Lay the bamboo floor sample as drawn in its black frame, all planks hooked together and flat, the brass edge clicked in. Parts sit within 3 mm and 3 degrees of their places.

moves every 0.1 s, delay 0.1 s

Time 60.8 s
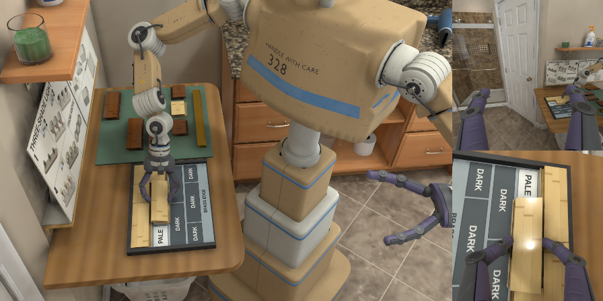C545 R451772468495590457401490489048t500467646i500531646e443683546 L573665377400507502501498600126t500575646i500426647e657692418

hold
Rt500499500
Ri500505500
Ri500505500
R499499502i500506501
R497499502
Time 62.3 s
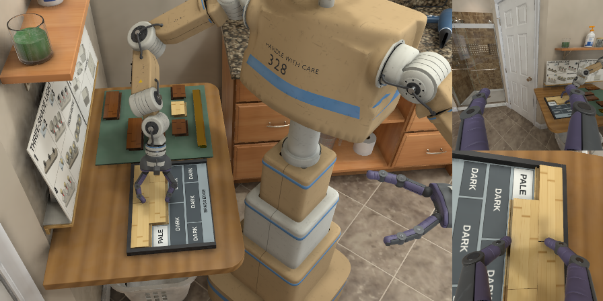C545 R448771468495590458401490489058t500464646i500538647e442682547 L573665377400507502501498600126t500575646i500426647e657692418

R503479520499500499500i500501500
R504481538498500498500i500498500
R505487551498500497500
R504494556498500496500e501482551
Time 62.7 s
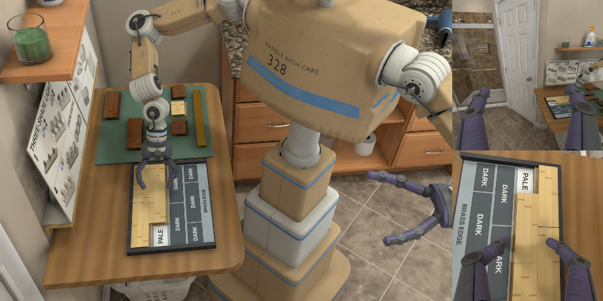C545 R450764481497590456401491489060t500462646i500539647e440677561 L573665377400507502502498600126t500575646i500426647e657692418

R504498557498499496500
R504498556498499497500
R504498557498500497500
R504498556498500497500
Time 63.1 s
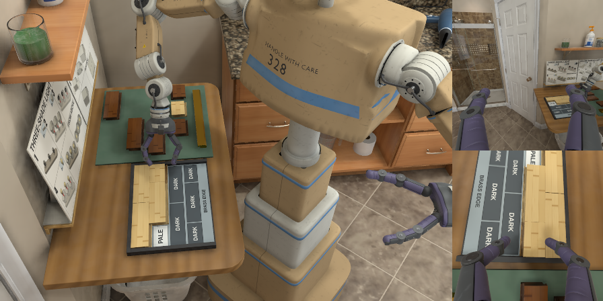C545 R451763505501589454401495489059t500462646i500538647e444668583 L573665378400507502502498600126t500575646i500426647e657692418

R504498556498500497500
R504498556498500497500
R504498556498500497500
R504498556498500497500
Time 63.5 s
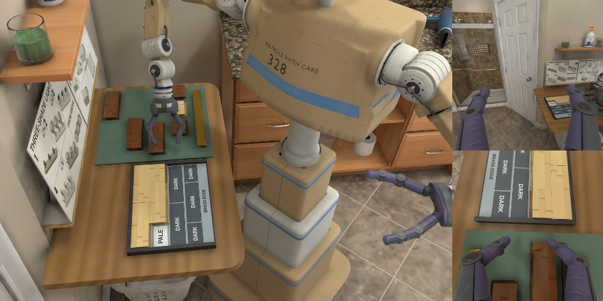C545 R453763528505587452401499489059t500462646i500538647e450657597 L573665378400507502502498600126t500575646i500426647e657691418

R504498556498499497500
R504498557498499497500
R504499556497500497500
R504500557497500497500
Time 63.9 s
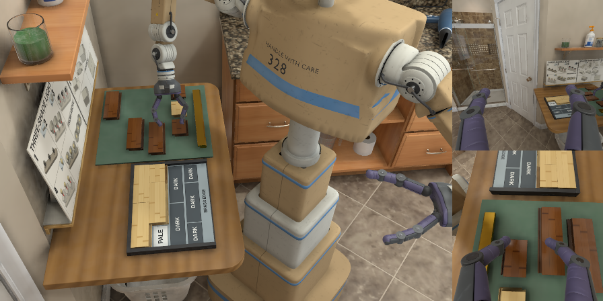C545 R454763552509586449401503488059t500462646i500538647e455648603 L573665378400507502502498600126t500575646i500426647e657691418

R504502556
R504504554499500499500
R504508550
R503511541
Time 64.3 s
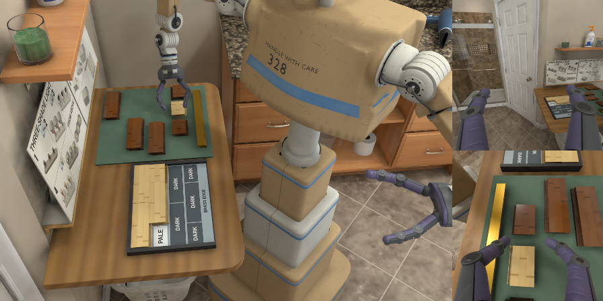C545 R455765574511584448401505488059t500462646i500538647e456649603 L573665378400507502502498600126t500575646i500426647e657691418

R502509529
R502505517
R502502508
R502501504
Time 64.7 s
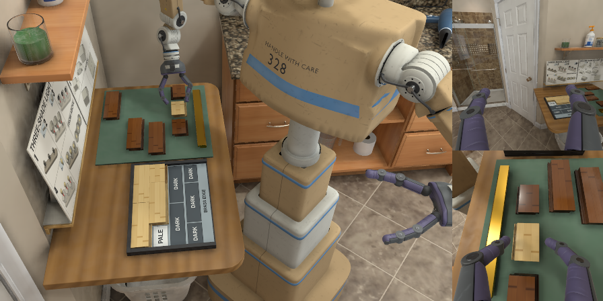C545 R456768583511584447401505488059t500462646i500538647e455654602 L573665378400507502502498600126t500575646i500426647e657691418

hold
hold
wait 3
R501499499
hold
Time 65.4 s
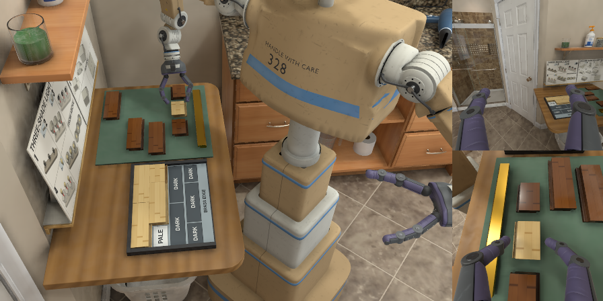C545 R456768583511584448401505488059t500462646i500538647e455654602 L573665378400507502501498600126t500575646i500426647e657691418

hold
hold
R501503498
R501507496
R501511496
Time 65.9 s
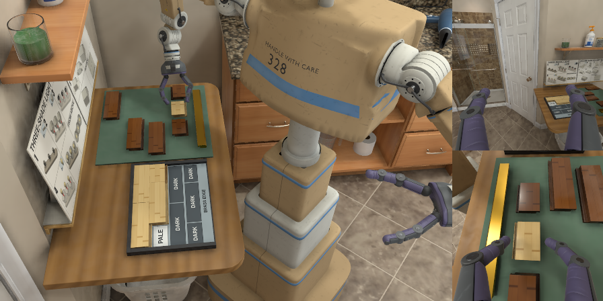C545 R456769582510584448401505488059t500462646i500538647e455656602 L573665378400507502501498600126t500575646i500426647e657691418

R501513498501500500500
R501511499
R501508501
R501504501
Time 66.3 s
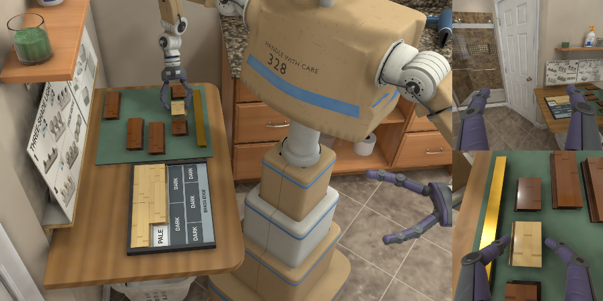C545 R456774581511585448401505488059t500462646i500538647e454661600 L573665378400507502501498600126t500575646i500426647e657691418

R501501501500500500500
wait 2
Ri500499500
R501499500t500506500i500494500
Rt500512500i500488500
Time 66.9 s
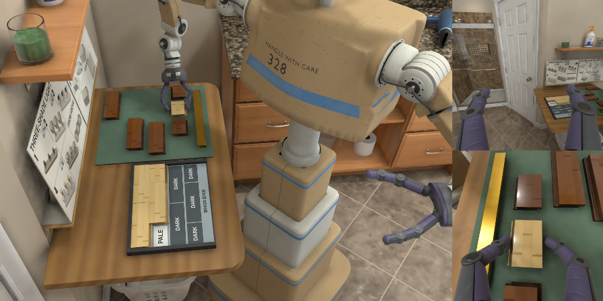C545 R456775581511585448401505488059t500462646i500538647e454662600 L573665378400507502501498600126t500575646i500426647e657691418

Rt500512500i500488500
Rt500502499i500496499
Rt500510497i500483495
Rt500519493i500470489
Rt500524492i500465487
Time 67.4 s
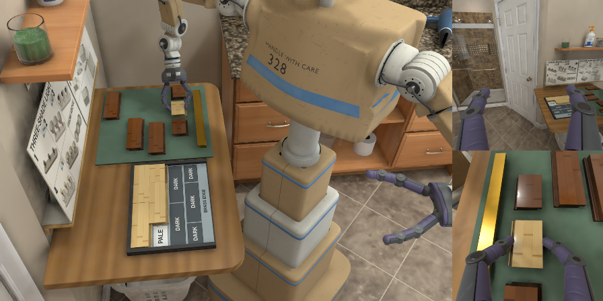C545 R456775581511585448401506488044t500470646i500530646e454662600 L573665378400507502501498600126t500575646i500426647e657691418

Rt500524492
Rt500525492i500465487
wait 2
R501490500
R501481499
R500474493
R500472483
